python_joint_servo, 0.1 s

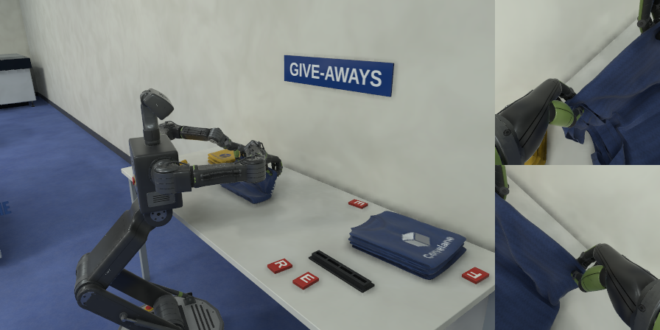R joints 90 11 -92 85 49 -58 62, 579 97 115, 19 10 -98, 88 43 22, 0, tips 20 48 120, 23 63 126, 5 61 125, -13 56 122, -28 56 110. L joints 82 73 -84 121 46 -63 64, 508 315 111, 21 1 -98, -97 -10 -20, 1, tips 18 -46 121, 20 -63 126, 5 -60 126, -13 -54 122, -28 -55 109. Torso joints 335. Base. Camera -125 -1614 828, 30 89 -34, 94 -33 -3
right.servo_j([1.577, 0.191, -1.608, 1.487, 0.848, -1.007, 1.080])
right.gripper.move(0.000)
right.move_thumb(0.020, 0.048, 0.120)
right.move_index(0.023, 0.063, 0.126)
right.move_middle(0.005, 0.061, 0.125)
right.move_ring(-0.013, 0.056, 0.122)
right.move_little(-0.028, 0.056, 0.110)
left.servo_j([1.439, 1.281, -1.459, 2.107, 0.797, -1.094, 1.111])
left.gripper.move(0.001)
left.move_thumb(0.018, -0.046, 0.121)
left.move_index(0.020, -0.063, 0.126)
left.move_middle(0.005, -0.060, 0.126)
left.move_ring(-0.013, -0.054, 0.122)
left.move_little(-0.028, -0.055, 0.109)
torso.move(0.335)
base.move(0.000, 0.000, 0.000)

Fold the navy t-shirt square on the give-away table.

right.servo_j([1.568, 0.227, -1.612, 1.591, 0.778, -1.040, 1.152])
right.move_thumb(0.022, 0.078, 0.101)
right.move_index(0.020, 0.035, 0.114)
right.move_middle(0.005, 0.047, 0.119)
right.move_ring(-0.013, 0.055, 0.121)
left.servo_j([1.447, 1.320, -1.490, 2.188, 0.739, -1.102, 1.171])
left.gripper.move(0.000)
left.move_thumb(0.022, -0.079, 0.098)
left.move_index(0.020, -0.034, 0.113)
left.move_middle(0.005, -0.046, 0.119)
left.move_ring(-0.012, -0.053, 0.121)
torso.move(0.338)
